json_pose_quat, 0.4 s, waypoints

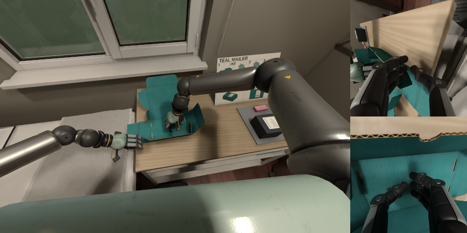R 498 -20 22, -2 20 -98, -11 97 20, 4, tips 0 -11 144, 23 10 147, 0 11 147, -23 11 147. L 391 163 40, 7 -74 -67, -6 66 -75, 5, tips 0 13 145, 23 -10 147, 0 -10 147, -23 -10 146. Base. Head -5 55. Camera 122 -4 670, 57 -5 -82, -9 -100 0
{"right": {"position": [0.498, -0.020, 0.022], "rotation": [0.003, 0.054, -0.994, -0.100], "gripper": 0.004, "thumb": [0.000, -0.011, 0.144], "index": [0.023, 0.010, 0.147], "middle": [0.000, 0.011, 0.147], "ring": [-0.023, 0.011, 0.147]}, "left": {"position": [0.391, 0.163, 0.040], "rotation": [0.020, -0.044, 0.912, -0.408], "gripper": 0.005, "thumb": [0.000, 0.013, 0.145], "index": [0.023, -0.010, 0.147], "middle": [0.000, -0.010, 0.147], "ring": [-0.023, -0.010, 0.146]}, "base": [0.000, 0.000, 0.000], "head": [-0.087, 0.961]}

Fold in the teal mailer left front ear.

{"right": {"position": [0.496, -0.021, 0.012], "rotation": [0.004, 0.054, -0.993, -0.105], "gripper": 0.020, "thumb": [0.000, -0.027, 0.150], "index": [0.023, 0.010, 0.146], "middle": [0.000, 0.010, 0.147], "ring": [-0.023, 0.011, 0.146]}, "left": {"position": [0.449, 0.114, 0.056], "rotation": [0.023, -0.059, 0.911, -0.407], "middle": [0.000, -0.011, 0.147], "ring": [-0.023, -0.011, 0.147]}, "head": [-0.070, 0.957]}
